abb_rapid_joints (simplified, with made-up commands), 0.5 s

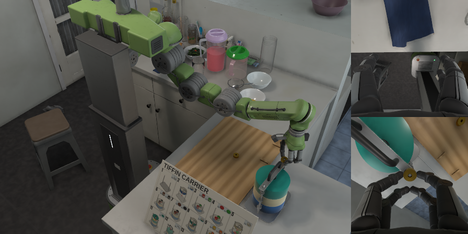R joints 84 51 23 38 120 148 -10, 141 -794 204, 0 0 -100, 70 71 0, 26, tips 19 -19 147, 18 22 147, -18 8 143, -18 -7 143. L joints 10 -25 89 53 71 -160 150, 459 263 151, 0 0 -100, 0 -100 0, 126, tips 18 74 147, 18 -74 147, -18 -74 147, -18 74 147. Torso joints 704. Base. Camera -818 -1088 1253, 54 52 -66, 66 -75 -5
T_ROB_R: MoveAbsJ [84.2,50.8,23.5,38.4,119.8,147.7,-9.7], v10, fine, tool0;
T_ROB_R: g_MoveTo 25.6;
T_ROB_R: Set_thumb [18.7,-19.3,146.8];
T_ROB_R: Set_index [18.4,22.2,146.9];
T_ROB_R: Set_middle [-18.4,7.7,143.2];
T_ROB_R: Set_ring [-18.4,-7.1,143.1];
T_ROB_L: MoveAbsJ [10.1,-25.0,88.7,53.3,70.6,-160.0,150.5], v10, fine, tool0;
T_ROB_L: g_MoveTo 126.1;
T_ROB_L: Set_thumb [18.4,74.0,146.6];
T_ROB_L: Set_index [18.4,-74.1,146.5];
T_ROB_L: Set_middle [-18.4,-74.1,146.5];
T_ROB_L: Set_ring [-18.4,74.1,146.5];
Set_torso [704.0];
Set_base [0.0,0.0,0.0];

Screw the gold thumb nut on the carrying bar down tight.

T_ROB_R: MoveAbsJ [83.6,40.1,44.1,27.0,123.0,143.9,-75.8], v200, fine, tool0;
T_ROB_R: g_MoveTo 31.6;
T_ROB_R: Set_thumb [18.7,-22.5,146.8];
T_ROB_R: Set_index [18.4,25.5,146.9];
T_ROB_R: Set_middle [-18.4,18.0,145.2];
T_ROB_R: Set_ring [-18.4,-17.9,145.1];
